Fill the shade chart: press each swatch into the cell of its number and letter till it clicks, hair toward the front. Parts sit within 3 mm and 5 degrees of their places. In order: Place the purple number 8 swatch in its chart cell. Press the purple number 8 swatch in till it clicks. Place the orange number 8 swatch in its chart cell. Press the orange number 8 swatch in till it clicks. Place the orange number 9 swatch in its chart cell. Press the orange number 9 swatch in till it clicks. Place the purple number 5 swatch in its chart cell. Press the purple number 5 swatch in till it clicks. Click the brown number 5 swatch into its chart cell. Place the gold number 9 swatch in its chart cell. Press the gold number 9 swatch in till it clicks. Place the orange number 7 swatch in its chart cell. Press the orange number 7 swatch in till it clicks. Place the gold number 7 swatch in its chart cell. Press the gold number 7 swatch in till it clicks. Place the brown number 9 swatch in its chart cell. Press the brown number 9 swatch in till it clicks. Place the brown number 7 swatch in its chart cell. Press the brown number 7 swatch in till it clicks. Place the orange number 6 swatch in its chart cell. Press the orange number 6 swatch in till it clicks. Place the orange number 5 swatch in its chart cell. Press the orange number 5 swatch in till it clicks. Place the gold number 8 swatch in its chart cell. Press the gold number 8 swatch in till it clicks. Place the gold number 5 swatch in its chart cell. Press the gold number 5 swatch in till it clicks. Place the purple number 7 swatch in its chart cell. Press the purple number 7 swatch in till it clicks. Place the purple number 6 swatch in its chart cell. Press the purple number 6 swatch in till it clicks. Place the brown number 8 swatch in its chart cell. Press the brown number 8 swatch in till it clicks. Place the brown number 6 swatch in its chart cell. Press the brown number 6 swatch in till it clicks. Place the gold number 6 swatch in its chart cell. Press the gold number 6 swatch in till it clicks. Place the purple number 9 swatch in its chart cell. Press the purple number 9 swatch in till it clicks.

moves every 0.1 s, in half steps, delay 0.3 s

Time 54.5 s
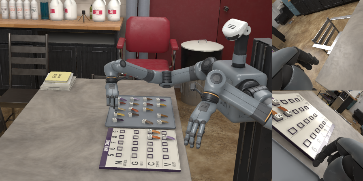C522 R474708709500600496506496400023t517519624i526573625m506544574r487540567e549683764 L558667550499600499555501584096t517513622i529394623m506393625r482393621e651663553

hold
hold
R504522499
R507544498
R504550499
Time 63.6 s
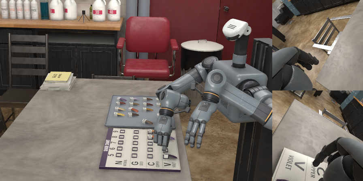C522 R534708608498600497464496407022t518520624i526573625m506543575r487540566e545690718 L558667550499600499555501584096t517513622i529394623m506393625r482393621e651662553

R502498505
hold
hold
R500522500485500499500
R503542499474502502500
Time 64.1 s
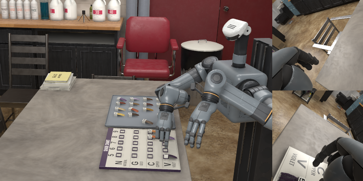C522 R536706610499600497471496404023t517520624i526573625m506543575r487540566e544689721 L558667550499600499555501584096t517513622i529394623m506393625r482393621e651662553

R502548501480502502500
R502542501
R500536500
R500528500t500504500i500497500
R500518500t500509500i499492500
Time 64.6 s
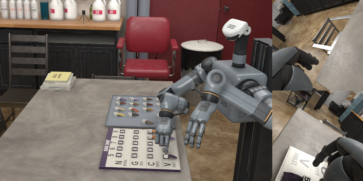C522 R536716610498599484470484406023t517520624i526573625m506543575r487540566e549697727 L558667551499600499555501584096t517513622i529394623m506393625r482393621e651663553

R500512500t500513500i499488500
Rt500508500
Rt501503499i500499499m500500499
Rt501507497i500497497m500500497r500500497
Rt502510497i500493497
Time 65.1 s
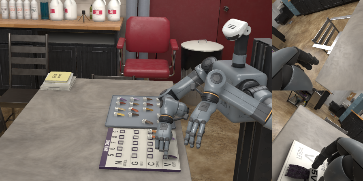C522 R536719610498599484470484406012t516526625i525564625m506543575r487540566e550699727 L558667551499600499555501584096t517513622i529394623m506393625r482393621e651662553

Rm500500497r500500497
Rt501512497i499492498m500500497r500500497
Rm500500497r500500497
R500498500t502512497m500500497r500500497
R499488502i499492498m500500497r500500497
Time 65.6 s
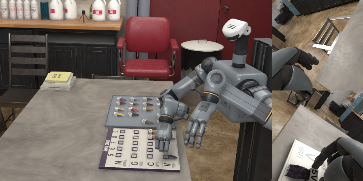C522 R536719610498599484470484406011t516527623i525564624m506544571r487540563e550699727 L558667551499600499555501584096t517513622i529394623m506393625r482393621e651663553

R499478502i499491498m500500497
R499470502506502500500m500500497r500501498
R499468502513504498500t502508499i499492498m500500497r500501498
R498474499518504498500t502504500i500495499m500501498
R499486497517504500500t502503500i500496499r500501500
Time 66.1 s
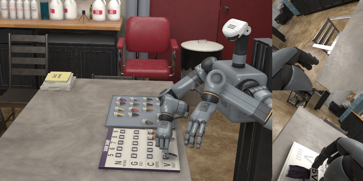C522 R536715610498599486469486406010t516528623i525565625m506544566r487540559e549697726 L558667550499600499555501584096t517513622i529394623m506393625r482393621e651663553

R501494498m500501501
Rm500500502r500501501
R501500503501500498500r500500501
hold
hold
